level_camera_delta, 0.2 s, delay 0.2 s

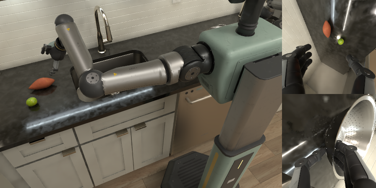R 633 852 1373, -60 80 -3, -80 -60 -5, 3, tips 0 -18 143, 23 6 145, 0 4 145, -23 5 145. L -456 677 911, -61 76 22, 26 46 -85, 95, tips 0 57 145, 23 -55 147, 0 -55 147, -23 -56 147. Camera 1855, -1 70 71, 100 2 0

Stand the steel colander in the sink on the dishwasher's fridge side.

R496519499500500500519t500492502i500513500m500514501r500514501 L500500501500500500501t500500500i500500500m500500500r500500500
